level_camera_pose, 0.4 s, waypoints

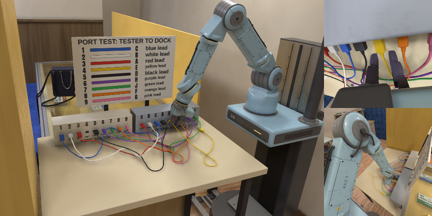R 71 542 1159, -31 95 9, 89 25 38, 19. Base. Camera 599, 2 38 93, 100 -5 0
R518636540469595509589525538019 B500500500

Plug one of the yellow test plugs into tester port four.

R519635539440580498575557533019
